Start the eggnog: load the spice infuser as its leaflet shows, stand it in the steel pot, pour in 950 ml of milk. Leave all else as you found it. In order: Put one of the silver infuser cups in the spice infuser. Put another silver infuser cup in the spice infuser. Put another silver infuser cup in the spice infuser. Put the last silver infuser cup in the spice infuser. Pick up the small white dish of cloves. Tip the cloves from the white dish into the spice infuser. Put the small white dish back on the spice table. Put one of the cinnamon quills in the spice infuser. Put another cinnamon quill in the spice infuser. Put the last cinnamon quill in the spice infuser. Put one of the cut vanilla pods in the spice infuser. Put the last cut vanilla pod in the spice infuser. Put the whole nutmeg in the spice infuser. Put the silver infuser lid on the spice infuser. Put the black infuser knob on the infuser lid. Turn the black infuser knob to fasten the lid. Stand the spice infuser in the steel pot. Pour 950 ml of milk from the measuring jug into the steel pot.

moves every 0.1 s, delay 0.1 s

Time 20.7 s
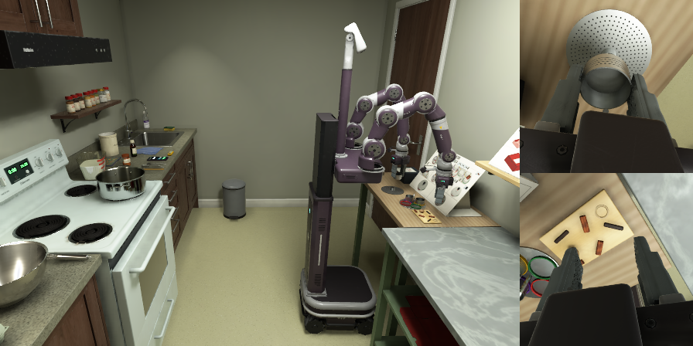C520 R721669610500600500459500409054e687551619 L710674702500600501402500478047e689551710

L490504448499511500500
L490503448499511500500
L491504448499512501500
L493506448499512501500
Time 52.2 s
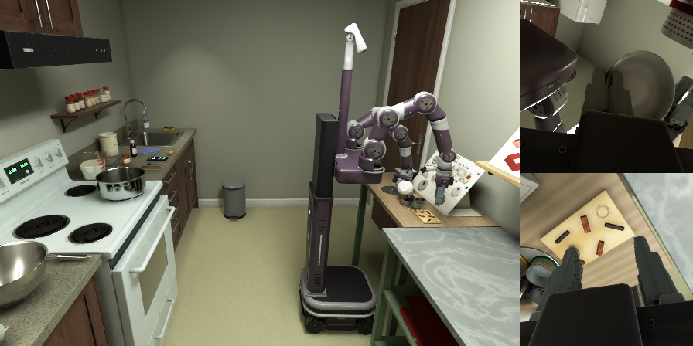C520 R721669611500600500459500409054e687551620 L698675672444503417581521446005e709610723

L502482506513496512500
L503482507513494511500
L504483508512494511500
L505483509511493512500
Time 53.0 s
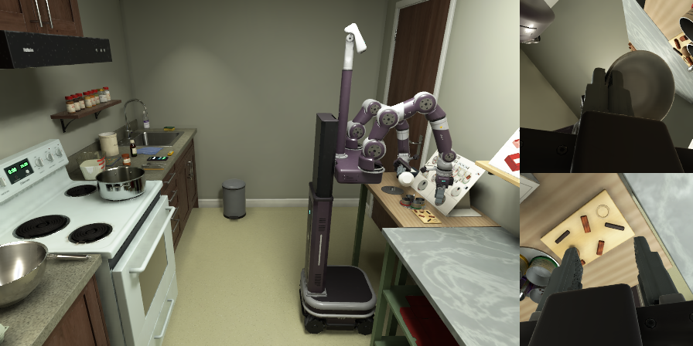C520 R721669611500600500459500409054e687551620 L703661680458519411573565480005e705586730

L508488513509490512500
L508490514509489511500
L508492515509489511500
L508493515508489512500
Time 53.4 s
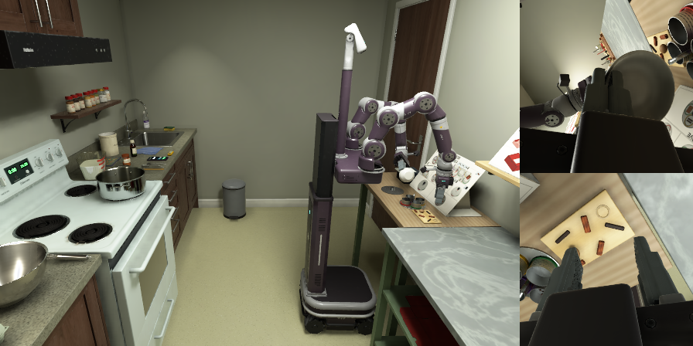C520 R721669611500600500459500409054e687551620 L707656686469526409561579502005e701578735

L508494515507489512500
L508495516507489511500
L508497517507488511500
L508498517507487512500
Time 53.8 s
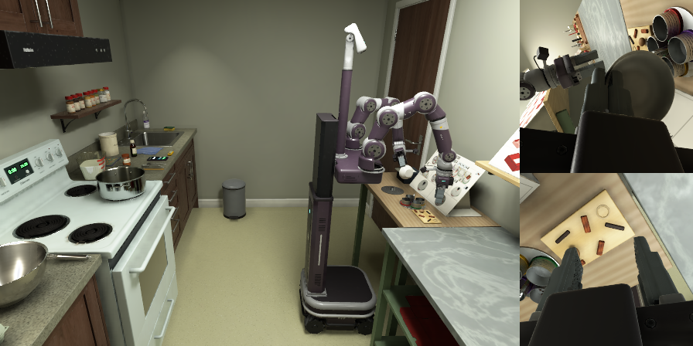C520 R721669611500600500459500409054e687551620 L711654693480532407544588521005e698572740

L508499517506487512500
L507500517505487512500
L508501518505487511500
L508501518505488511500
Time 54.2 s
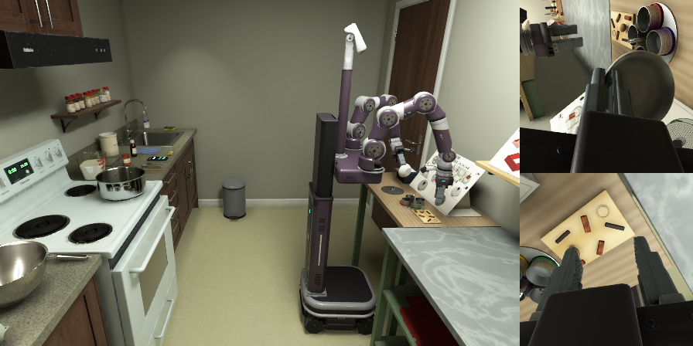C520 R721669611500600500459500409054e687551620 L715654701492538408520591536005e695569745

L508501518505487512500
L507501518505487512500
L507500518504487512500
L508500518503487512500
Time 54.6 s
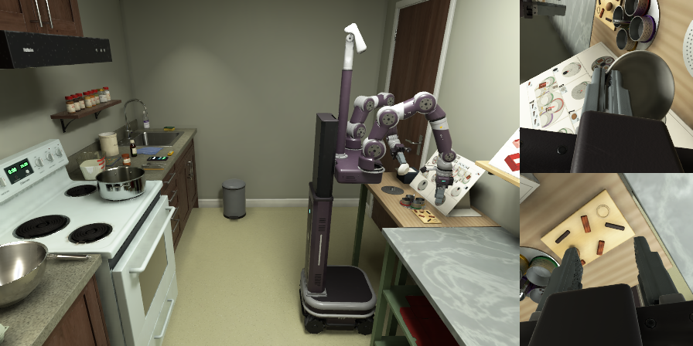C520 R721669611500600500459500409054e687551620 L719655709503545411495589544005e693567749

L509500519503487512500
L509500519503486512500
L509500519503486512500
L509499519503487512500
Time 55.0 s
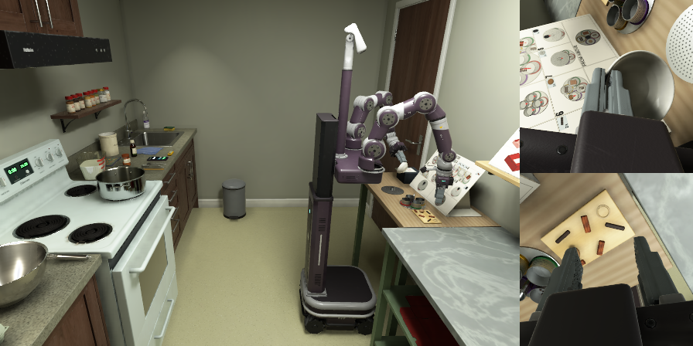C520 R721669611500600500459500409054e687551620 L723656717512550414469584544005e691565753

L509498519503487512500
L510498519502486512500
L510498520501486512500
L510498520501486512500
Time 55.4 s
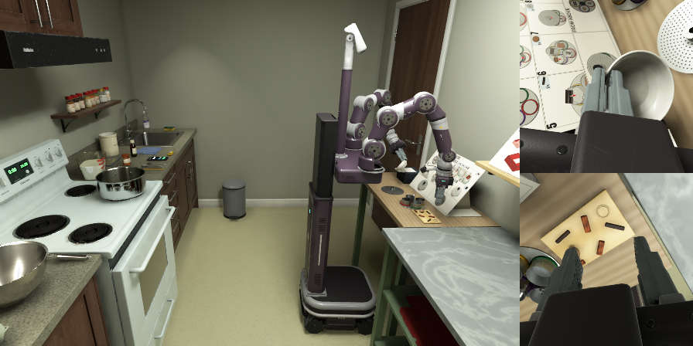C520 R721669611500600500459500409054e687551620 L728655726519556419444574538005e689563756

L510499520501486512500
L511498519501486511500
L512497519501485511500
L513498520501485511500
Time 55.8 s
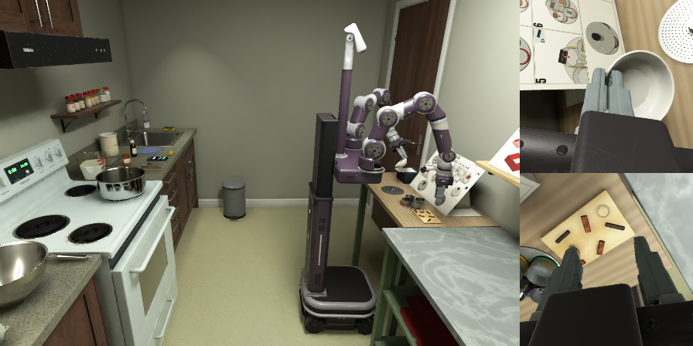C520 R721669611500600500459500409054e687551620 L733655735526561425425561524005e688561758

L513498520501486511500
L514498519500486511500
L515497519500485511500
L515498519500485511500
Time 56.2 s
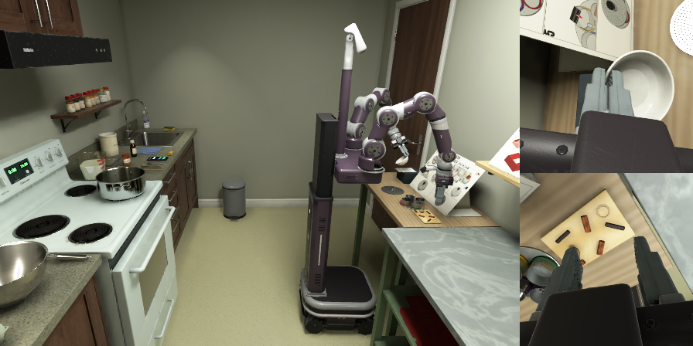C520 R721669611500600500459500409054e687551620 L740654744530566431412546506005e689561760

L515498520499485510500
L516498519499484510500
L517498519499484510500
L518498518499485510500
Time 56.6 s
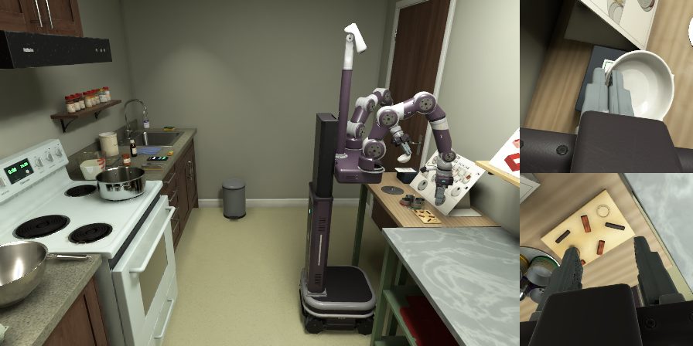C520 R721669611500600500459500409054e687551620 L748654753534571438406531484005e691561762

L519499518499484510500
L519500517499484509500
L520500517499484509500
L521502516498484508500
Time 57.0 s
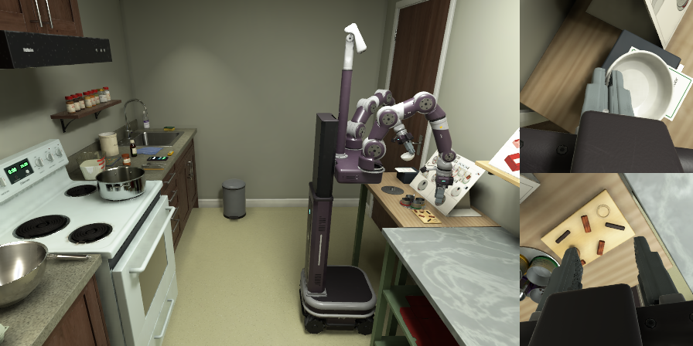C520 R721669611500600500459500409054e687551620 L757654761536575445409515461005e694563763

L522505514498483508500
L523508512498483508500
L523510511498483508500
L523513509498483507500
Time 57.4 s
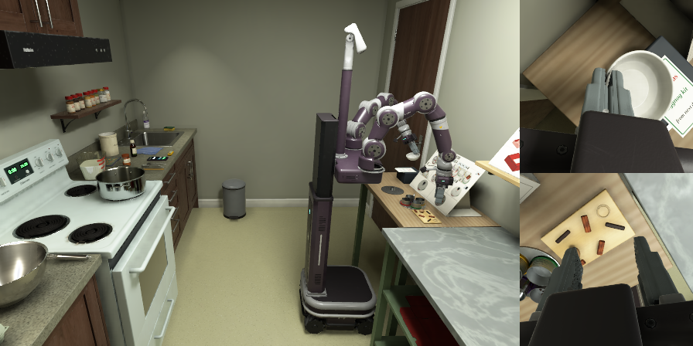C520 R721669611500600500459500409054e687551620 L767658768538579452421501439005e699569765

L523515506497483507500
L521517505497483506500
L519519504497483506500
L517521502497482505500
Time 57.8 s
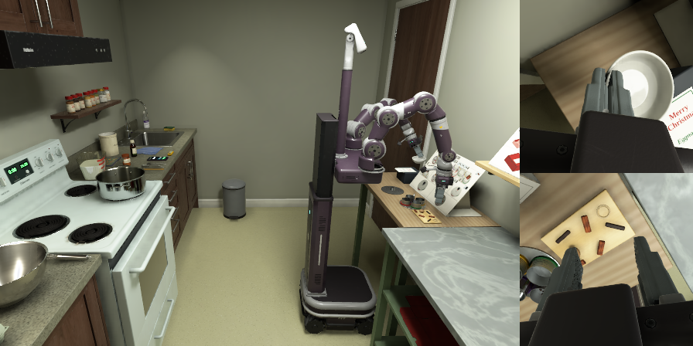C520 R721669611500600500459500409054e687551620 L777665771541581459440490421005e705577765

L513523502497482505500
L508525501497483505500
R499502501500500500462 L504526501496482504500
R502513509 L500526501496482503500
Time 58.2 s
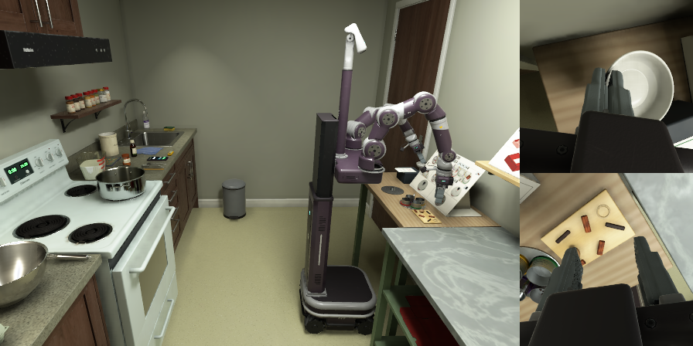C520 R721669611500600500459500409054e687551620 L783676772544583466464482409005e709586765

R506526517 L497526500497484503500
R507533519 L497527499498490502500
R505533516 L498525499
R503520509 L498518499
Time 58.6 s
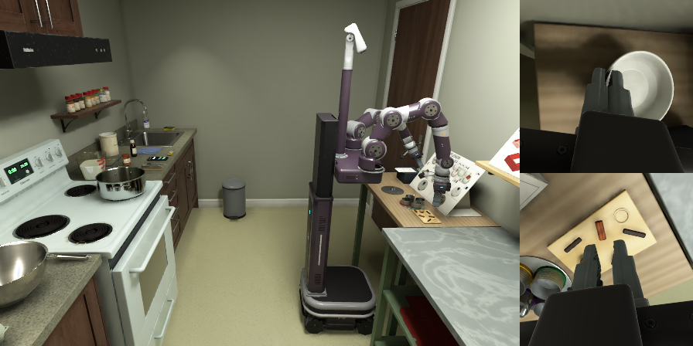C520 R724681618499600500459499409016e695558622 L783689772547584471483476404005e711592764

R500506503 L498508499
L498501499
L498499499500500500514
hold
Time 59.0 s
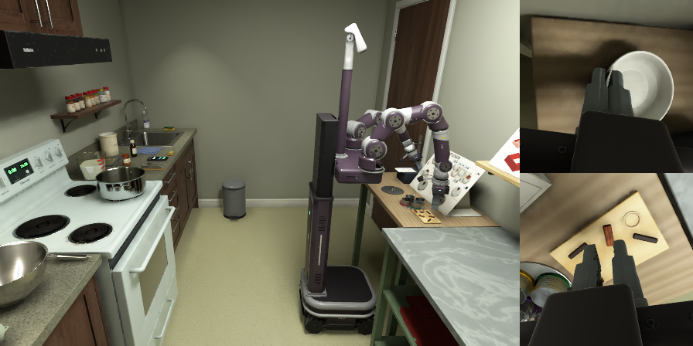C520 R724684619500600500459500409016e698562623 L783692772547583471483477404005e711596765

hold
hold
hold
hold
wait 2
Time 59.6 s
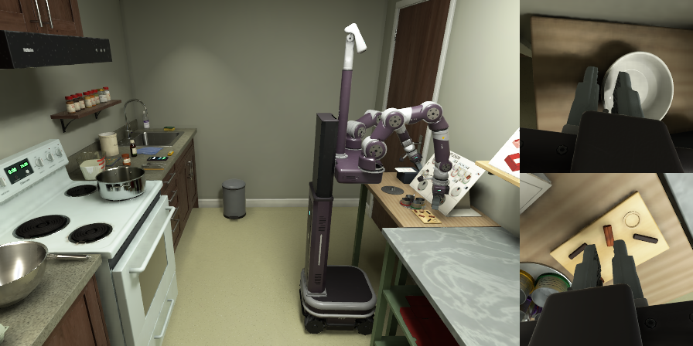C520 R724684619500600500459500409016e698562623 L783692772547583471483477404019e711597765

R499499498 L499499498
hold
R498500498
hold
hold
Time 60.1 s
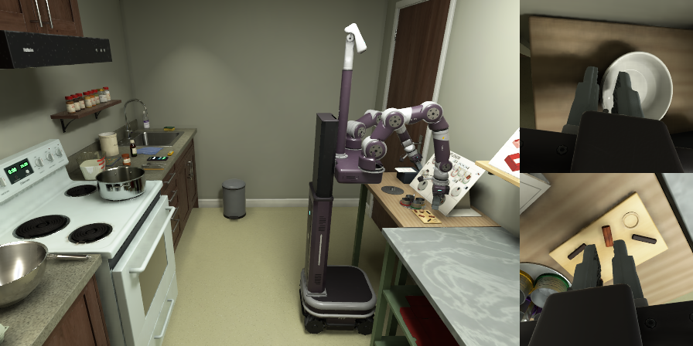C520 R724684619500600500459500409016e698562623 L783693772547583471483477404019e711596764

R498510501500499500500 L499484503
R496521501 L501471506500499499500
R496525500500499500500 L507470505500497493500
R497524500 L514474505501495486500
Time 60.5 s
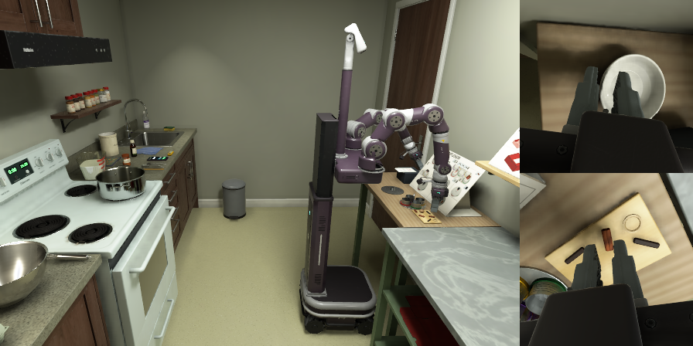C520 R724689619500600500460500408016e700566623 L783687773548583472484477404019e710592765

R499516500 L513477510503493484500
R499508499 L509478517505490485535
R499503499 L502481523507488488500
R498500500500500500492 L496484526510488491500
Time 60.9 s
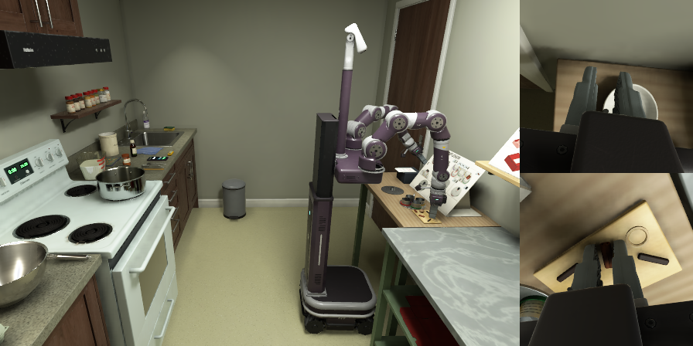C520 R723697619500600500460500408016e703572622 L789676778568571481490484402036e707586764

L489488528512487496500
R499498499 L482493530512486500500
R500490499 L474497529512487503500
R499482502500500499497 L466501527512488506500
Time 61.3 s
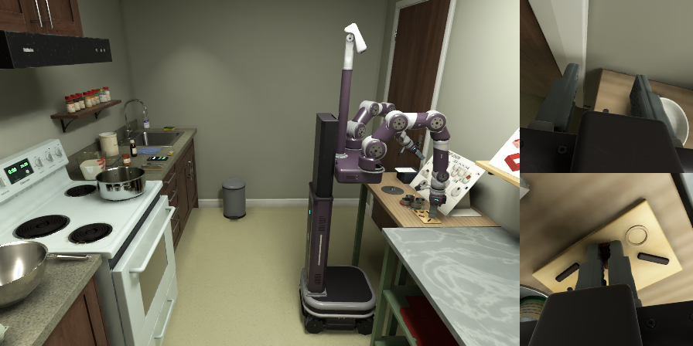C520 R723697619499600500460500408010e703572622 L785671791574567507509500400054e700583762

R496480512 L460504522510488510500
R493482524 L455506517508489513500
R492485533 L451508511506491515500
R491488539 L449510506504492517500
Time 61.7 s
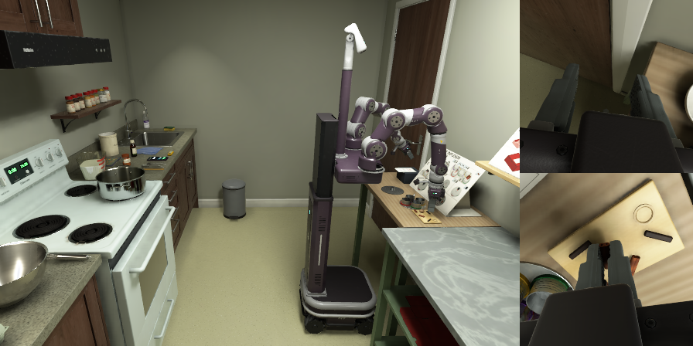C520 R722689625501600499460500408009e700565627 L768673801562573530525518405054e690583757

R490494541 L447511499501493518500
R490499540501500501500e497499516 L445511492499494518500e494481497
R492503532 L445510484496496518500
R494505523 L447508478494497517500
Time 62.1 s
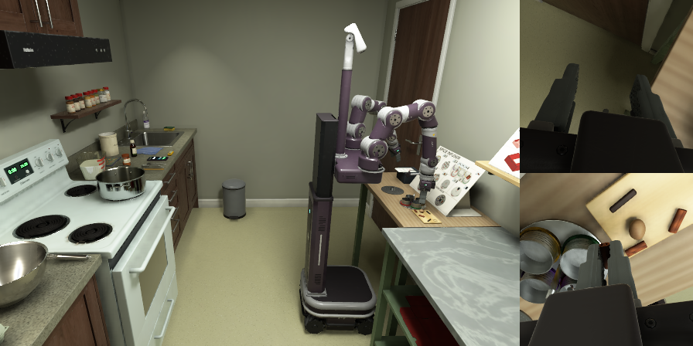C520 R718686642500600499460499408009e696562639 L745678801538585537528527408054e684578754

R496504513 L450507472491499514500
L453505466489500512500
L455503461488500510500
L458501459488500507500
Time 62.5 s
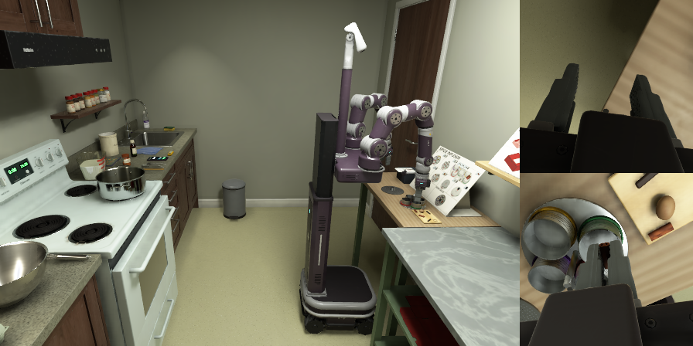C520 R717688649500600499460499408009e696564644 L723681790518595526525521405054e683567754

L460499458487500506500
L459499458487500506500
L457499461489499507500
L458498466491498508500
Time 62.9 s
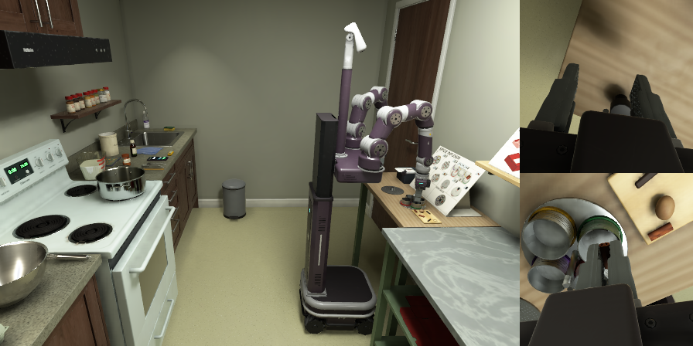C520 R716688649500600500460500408009e696564644 L705681772508599509523506403054e684557756

L473498479494499506500
L490499492
hold
hold
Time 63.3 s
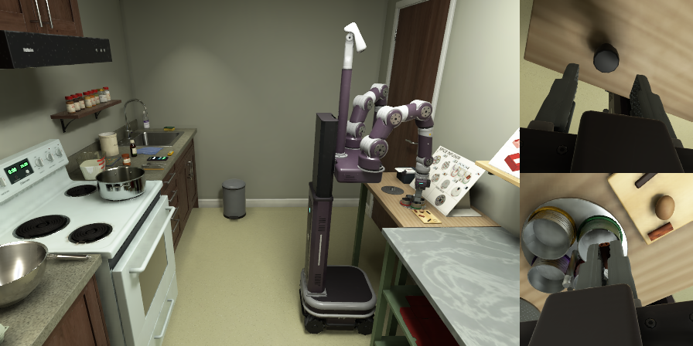C520 R716688649500600500460500408009e696564644 L693680763501600500524500403054e685554758

hold
hold
R499505500
R499510501
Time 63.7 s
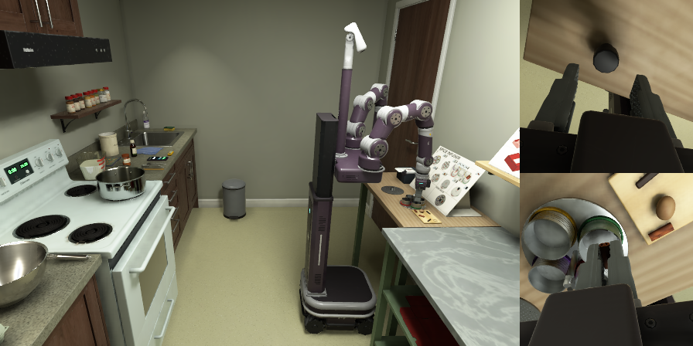C520 R717688649500600500460500408009e696564644 L693681763500600500524500403054e686554758

hold
R499501499500500499507
hold
hold
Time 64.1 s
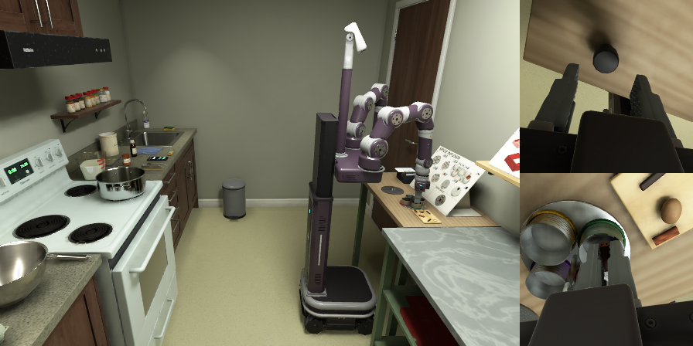C520 R717691649500600500460500408016e698566645 L693681763500600500524500403054e686554758

hold
R499499500
R499495500
R499490498500501500500
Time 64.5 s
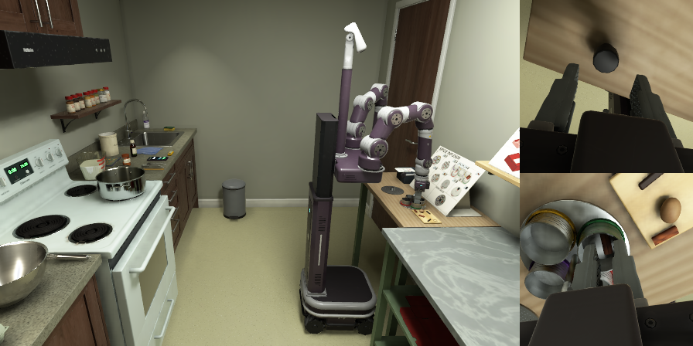C520 R716690649500600500460500408016e698566645 L693681763500600500524500403054e686554758

R497491488500505500500
R495493476501510500500
R495492466501512500500
R494490460500513501500
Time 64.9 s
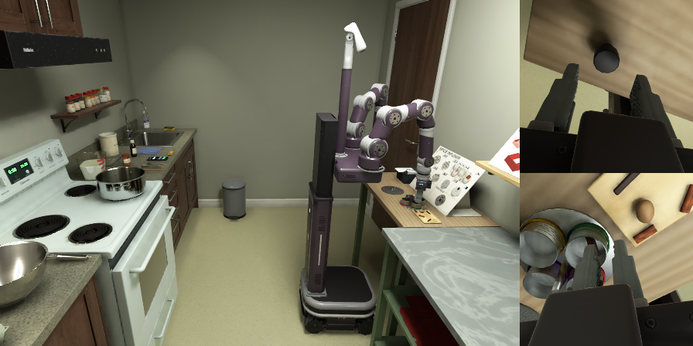C520 R715687642500600501451501413016e696562641 L693681763500600500524500403054e686554758

R493491458499513501500
R492494458499512500500
R493498465499512500500
R495502475499511500500
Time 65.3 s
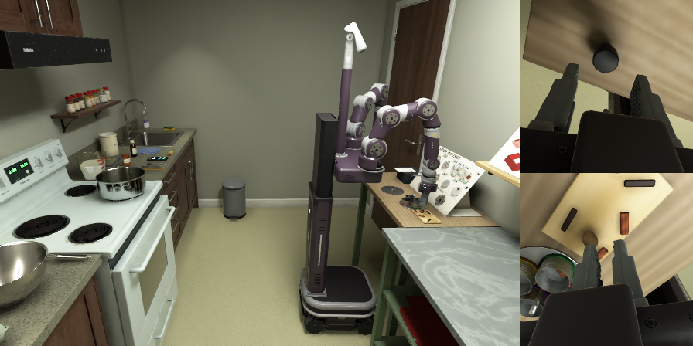C520 R713683625500600501435501424016e694559628 L693681763500600500524500403054e686554758

R497502486499507500500
hold
hold
hold
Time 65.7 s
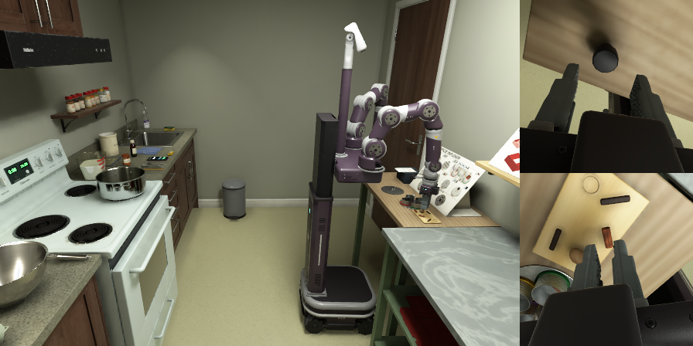C520 R712684620500600500429500430016e693559623 L693681763500600500524500403054e686554758

R497511502
R495522503
R496525502
R498523501
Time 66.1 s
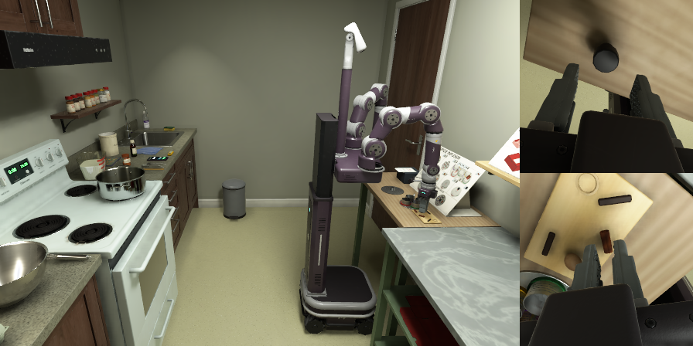C520 R711691621500600500429500430016e696564623 L693681763500600500524500403054e686554758

R499516500e504516500
R499508500e499509500
R499503500e499504500
Re500502500
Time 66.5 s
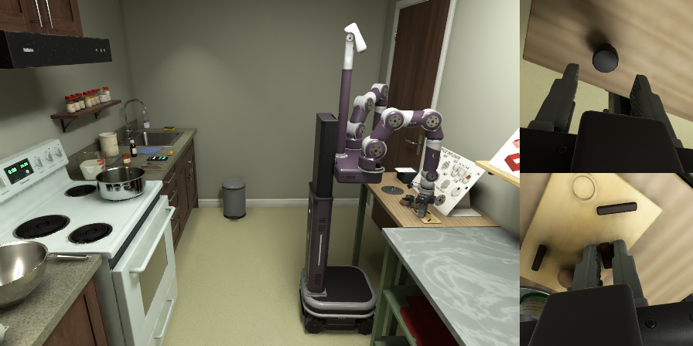C520 R711697621500600500429500430016e699571623 L693681763500600500524500403054e686554758

hold
hold
R499500500500500500492
hold
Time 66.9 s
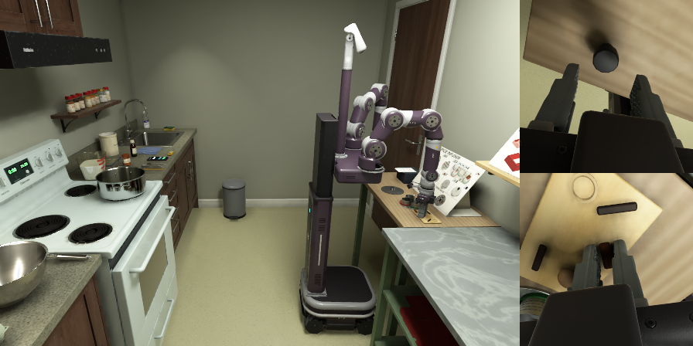C520 R711697621500600500429500430016e699571623 L693681763500600500524500403054e686554758

hold
R499500500500500500497
R499499500
R499491500
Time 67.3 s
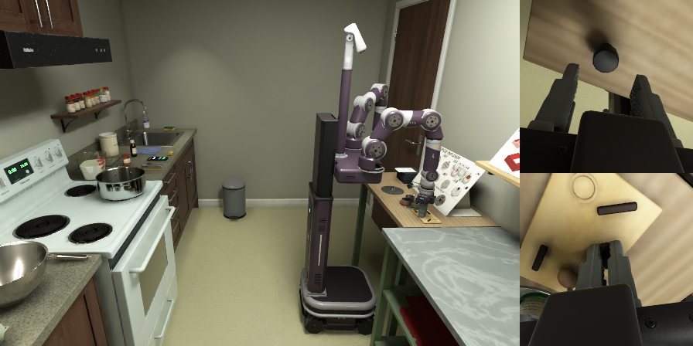C520 R711697621500600500429500430009e699571623 L693681763500600500524500403054e686554758

R499482502
R502480513
R505482525
R507486535 L499500500
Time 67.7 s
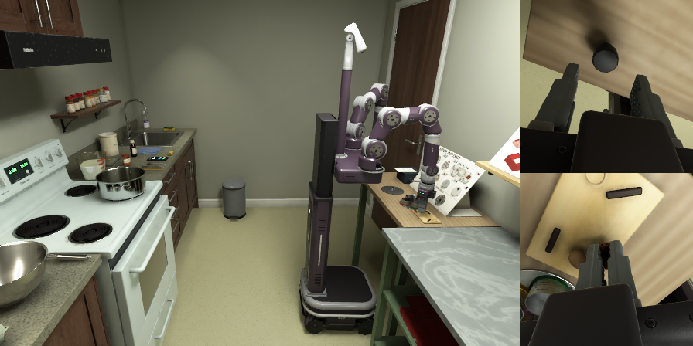C520 R712690625500600500429500430009e696565626 L693681763500600500524500403054e686554758

R509489540
R510494543501500500500
R509499542
R507503534
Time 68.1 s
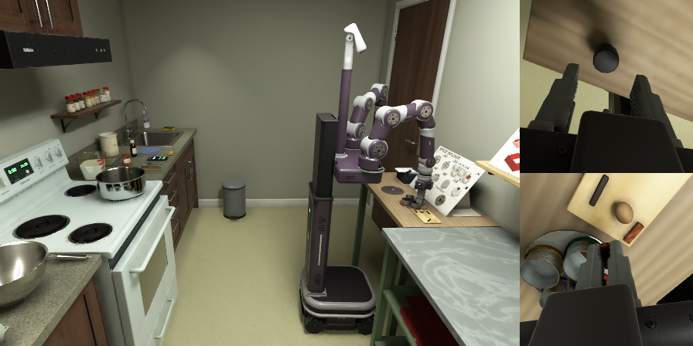C520 R716686643500600499429499430009e694562638 L693681763500600500524500403054e686554758

R505505524
R502504513
hold
hold
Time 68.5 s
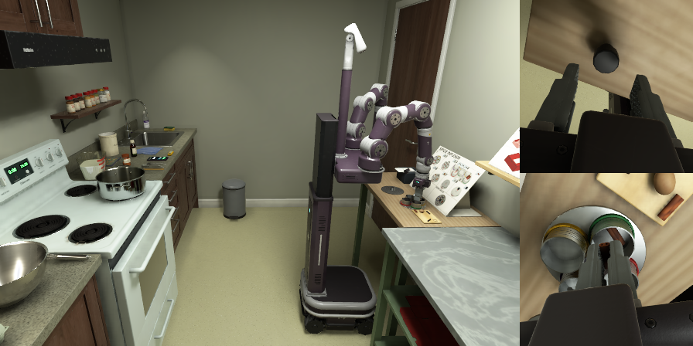C520 R718688652500600499429499430009e696565646 L693681763500600500524500403054e686554758

hold
R499504499
R499508499
R499506499
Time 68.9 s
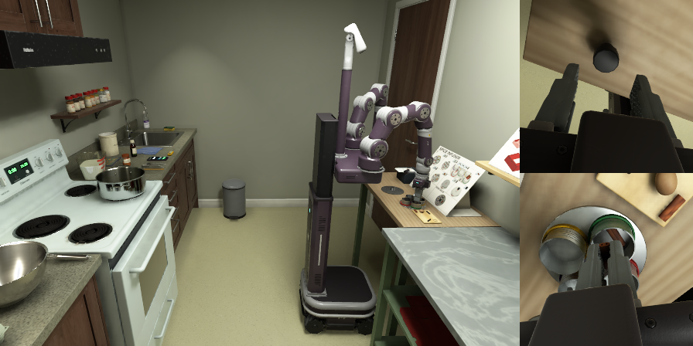C520 R718690652500600500429500430009e696566646 L693681763500600500524500403054e686554758

R499501499501500499507
hold
R498499499500500500500
R499495500
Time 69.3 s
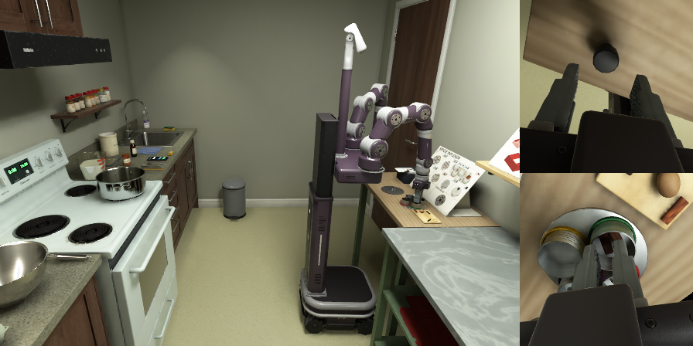C520 R718691652500600500429501430016e697567646 L693681763500600500524500403054e686554758

R499491499500501500500
R496491493500507500500
R492493487500513500500
R491494485500515500500
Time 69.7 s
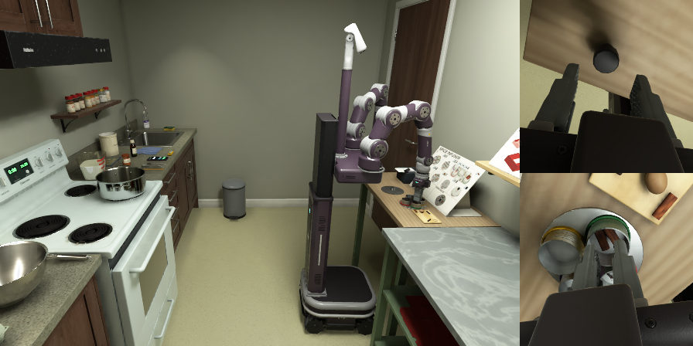C520 R717687650500600500424500435016e695564645 L693681763500600500524500403054e686554758

R491493485500515500505
R491492485500516500500
R492492485500516500500
R492494485500516500500
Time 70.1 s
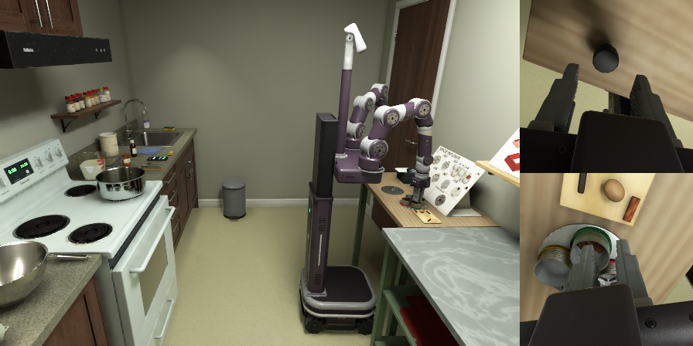C520 R713684643500600500410501455021e693561640 L693681763500600500524500403054e686554758

R491497485500515500500
R491501485500515500500
R492503487500515501500
R495502492500509501500
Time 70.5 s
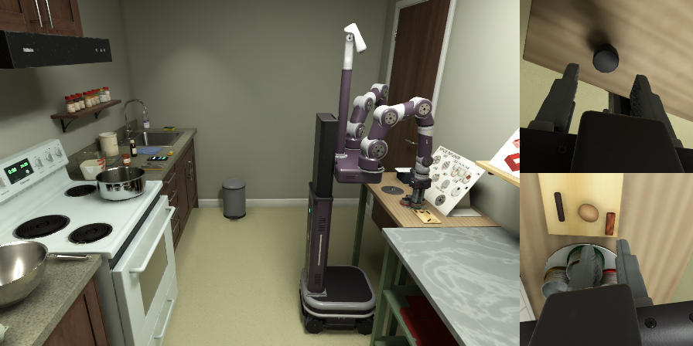C520 R710684637500600501402500478021e691559636 L693681763500600500524500403054e686554758

hold
hold
hold
R498510503499500499500
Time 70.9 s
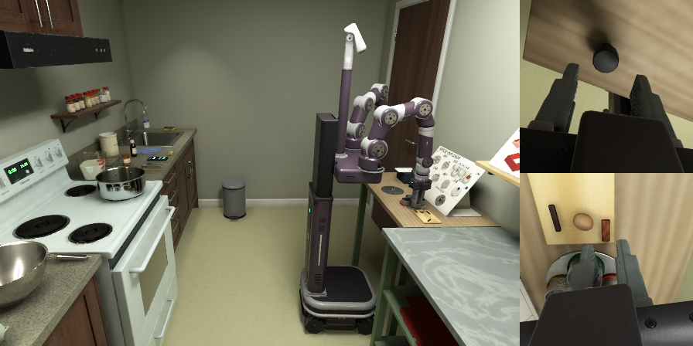C520 R709684636500600501401500483021e691559634 L693681763500600500524500403054e686554758

R498521506
R499525505500501500500
R499524501e509522502
R499516500
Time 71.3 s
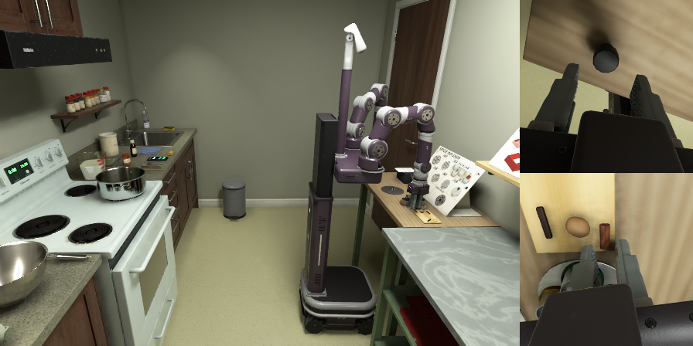C520 R709694638500600500401499484021e696566637 L693681763500600500524500403054e686554758

R498508500
R498503499
hold
hold
